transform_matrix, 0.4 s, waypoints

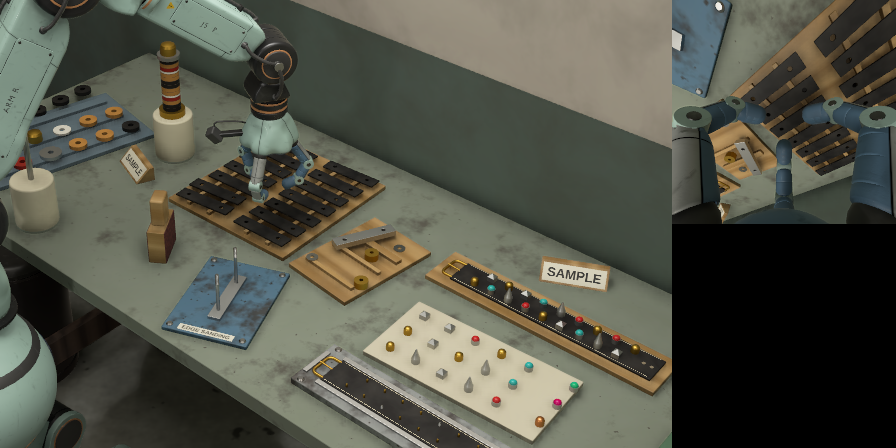R 412 -200 87, 0 1 -100, 93 36 0, 42, tips 0 -29 132, 25 15 133, -25 14 133. Base. Camera -756 -1235 1133, 65 49 -58, 62 -78 2
matrix: -0.355 0.935 -0.005 0.412 0.935 0.355 0.006 -0.200 0.007 -0.002 -1.000 0.087; gripper: 0.042; thumb: 0.000 -0.029 0.132; index: 0.025 0.015 0.133; middle: -0.025 0.014 0.133
base: 0.000 0.000 0.000

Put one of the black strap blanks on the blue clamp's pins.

matrix: 0.009 1.000 -0.010 0.396 1.000 -0.008 0.007 -0.204 0.007 -0.010 -1.000 0.039; thumb: 0.000 -0.028 0.132; index: 0.025 0.015 0.132; middle: -0.025 0.015 0.132
